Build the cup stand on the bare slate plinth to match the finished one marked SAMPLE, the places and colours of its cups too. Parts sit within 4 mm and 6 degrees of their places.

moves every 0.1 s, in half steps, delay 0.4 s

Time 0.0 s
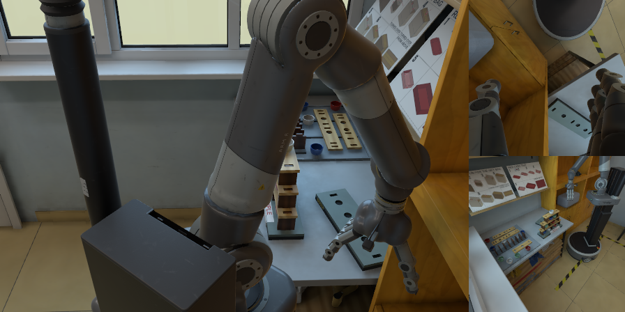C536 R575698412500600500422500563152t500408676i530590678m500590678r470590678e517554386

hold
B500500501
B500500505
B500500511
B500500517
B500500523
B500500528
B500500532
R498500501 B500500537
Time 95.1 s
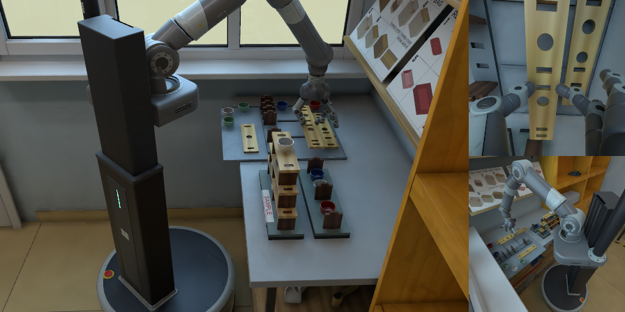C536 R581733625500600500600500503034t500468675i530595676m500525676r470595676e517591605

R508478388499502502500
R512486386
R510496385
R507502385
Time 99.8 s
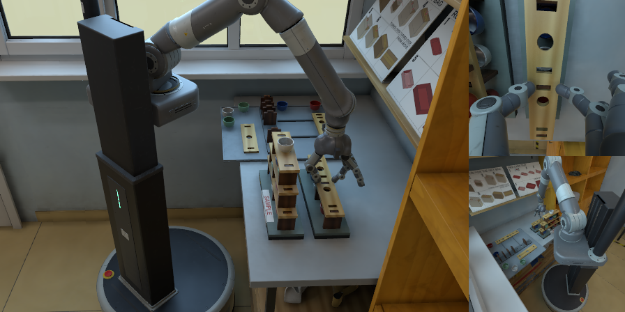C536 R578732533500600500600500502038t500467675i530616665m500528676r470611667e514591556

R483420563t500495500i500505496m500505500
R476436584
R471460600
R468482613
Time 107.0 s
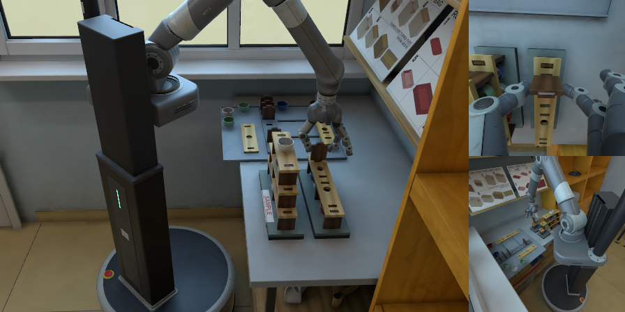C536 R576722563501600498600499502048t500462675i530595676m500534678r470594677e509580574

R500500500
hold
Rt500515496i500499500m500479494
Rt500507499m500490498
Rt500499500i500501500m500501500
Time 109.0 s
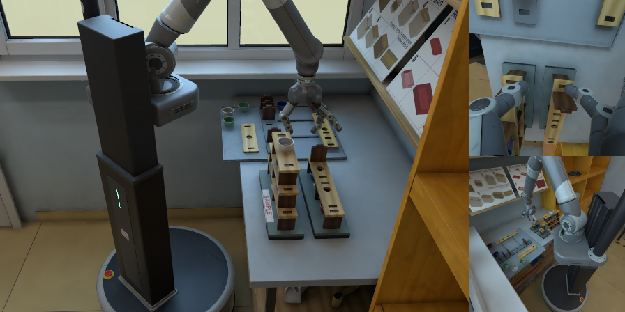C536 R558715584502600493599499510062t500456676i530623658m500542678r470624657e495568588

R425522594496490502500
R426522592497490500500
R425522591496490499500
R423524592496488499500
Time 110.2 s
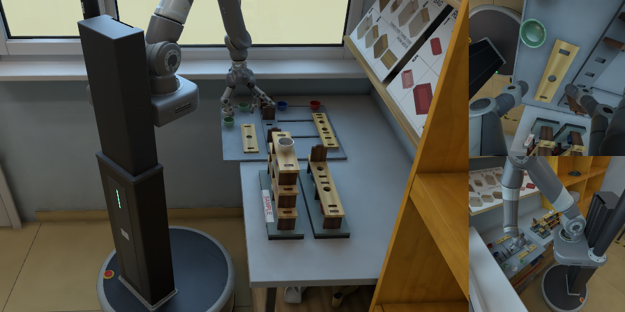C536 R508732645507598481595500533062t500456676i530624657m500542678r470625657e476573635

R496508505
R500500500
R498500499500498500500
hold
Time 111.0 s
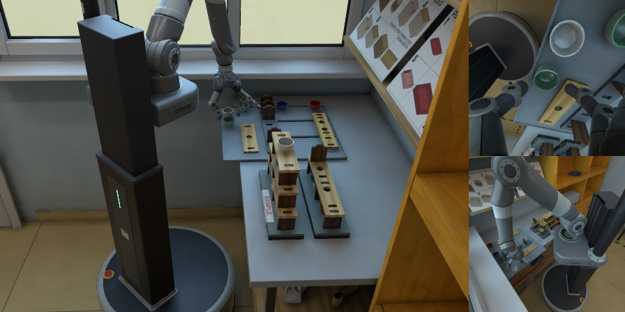C536 R499742656508598480593500537062t500456676i530624657m500542678r470625657e473581646

R500528500503500500500m500495500
R500522500503500500500t500505500m500495500
R501516498t500505500m500495500
R500510500t500505500m500495500
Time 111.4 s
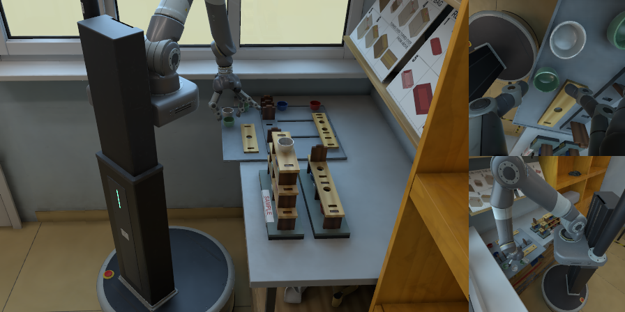C536 R499745656508598480593500537061t500456676i530624657m500541678r470625657e474583649

Rt500505500m500495500
Rt500505500m500495500
Rt500505500m500495500
Rt500501500m500495500
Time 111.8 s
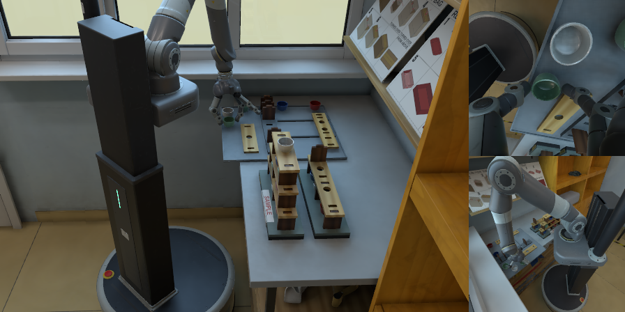C536 R499750656508598481593500537050t500462676i530624657m500535678r470625657e475586651

Rt500502499i500499501m500495498
Rt500506498i500494505m500490497r500496503
R501484498t500510497i500493506m500485495r500492507
R504462498i500492506m500486496e501468470
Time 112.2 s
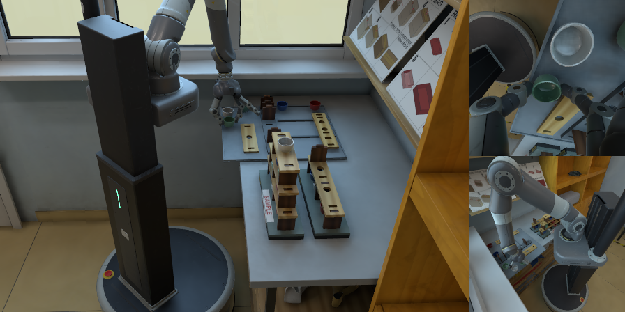C536 R499750656508598481593500537042t500466676i530624657m500531679r470625657e475586651

R516444487t500510498i500492506m500486496r500492506e506456451
R534434471i500492506r500492506
R553434453499502502500i500492505r500492506
R570438438i500492505r500492505
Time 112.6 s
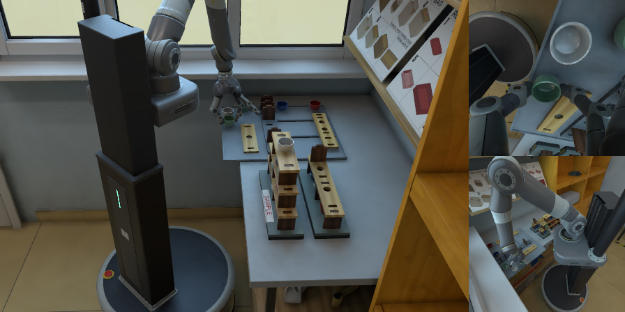C536 R499746656508598481593500537039t500467675i530618662m500528677r470619662e475583648

R579446427500502500500i500492505r500493504
R581454421i500492505r500497502
R581460419498504499500i500492505r500495503
R581464419i500493504r500494503
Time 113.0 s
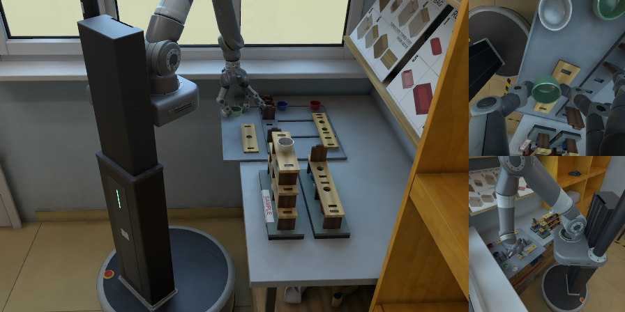C536 R511731646507598481593500536038t500467675i530608669m500529677r470610669e478572632

R580464416r500497502
R577464413499502502500r500498501
R576464412499504502500r500497501
R574464411498504499500i500499500r500499500
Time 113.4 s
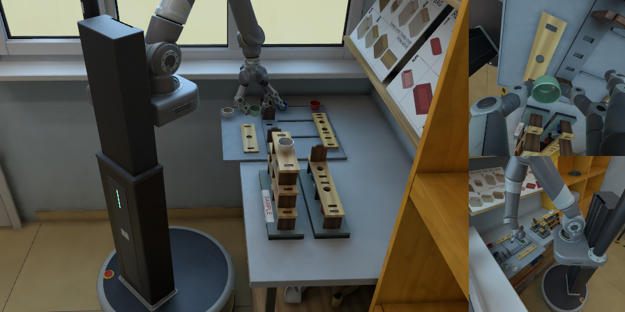C536 R529722628507598481594499535038t500467675i530600675m500529677r470603673e483567618

R571464408r500498501
R566464405498502499500i500499500r500497501
R564466405498504499500i500498501
R562466404
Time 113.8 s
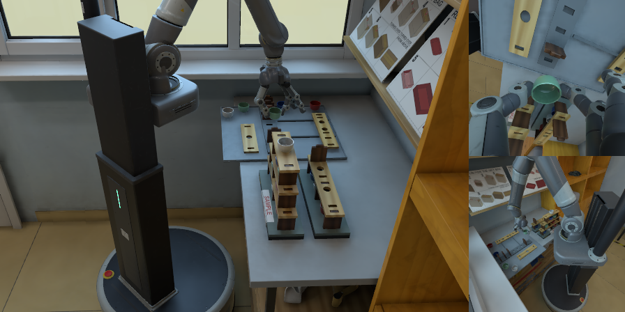C536 R546714609506598481594500533038t500467675i530597676m500529677r470599675e487565605

R559468401500502500500r500498501
R555474396500504500500
R551488395498504499500
R546504398
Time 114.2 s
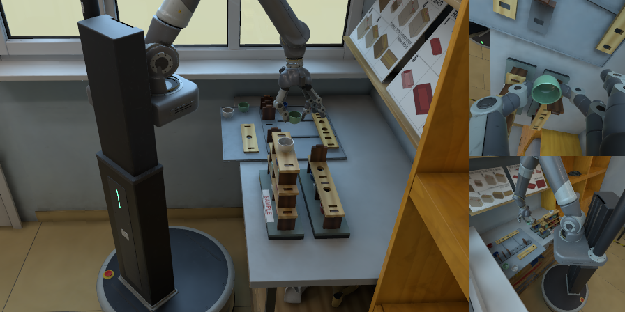C536 R561706587506598481595500531038t500467675i530595676m500529677r470596676e490565595

R536526414498502499500
R527548432
R516566454e545538472
R508580473
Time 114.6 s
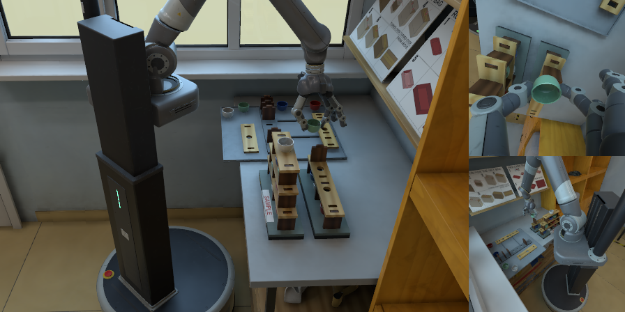C536 R572703564506598480596500529038t500467675i530595677m500529677r470595676e496568586

R503574487
R500558500
R499534504500500497500
hold
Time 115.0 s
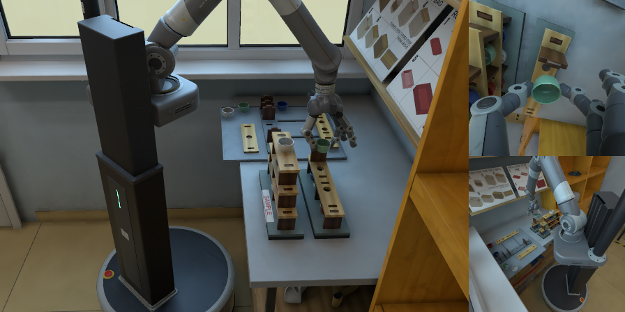C536 R576717552505598480596501528038t500467675i530595677m500529677r470595676e507577580

R497502500
hold
hold
hold
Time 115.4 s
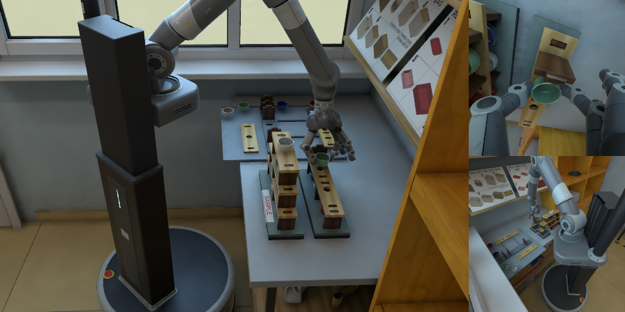C536 R577726552506598480596500528038t500467675i530595677m500529677r470595676e511581580

hold
R500504500501500498500
R499508502
R499510502501500498500
R500510500
R500510500
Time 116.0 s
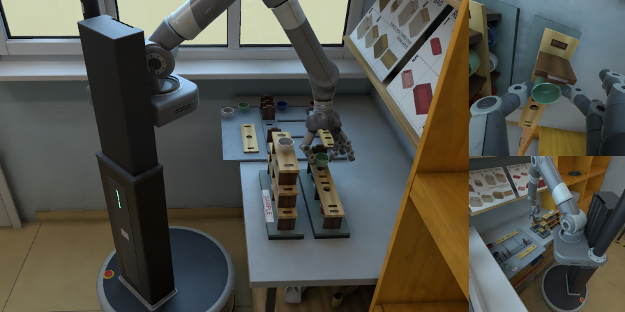C536 R576726552506598480596499528038t500467675i530595677m500529677r470595676e511581580

R500510500
R500510500
R500508500
R500506500
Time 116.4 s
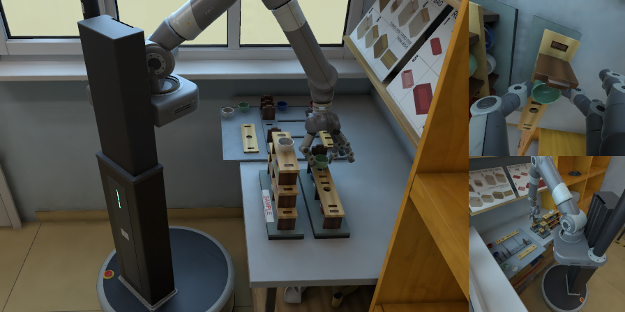C536 R576728552507598481596498528038t500467675i530595677m500529677r470595676e512582580

hold
hold
Rt500507498m500490497
R502500501t500502499m500497499
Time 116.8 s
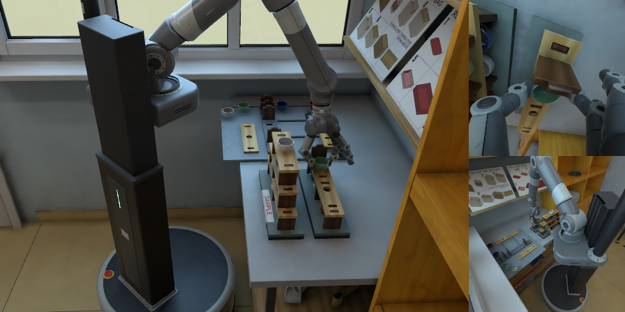C536 R576730552507598481596498528038t500467675i530595677m500529677r470595676e514584580

Rt500499500m500501500
R500500500t500498500m500502500
Rt500497500m500503500
R500496500t500496500m500504500
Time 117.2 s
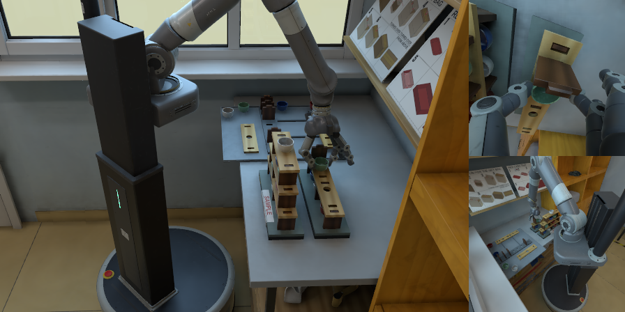C536 R576730552507598481596498528039t500467675i530595677m500529678r470595676e514584580

R500478500t500490500i500515492m500510500r500514492
R499458502t500492500i500519490r500517491
R497438503i500519489r500517490
R495426509502502501500i500514490m500504500r500516489
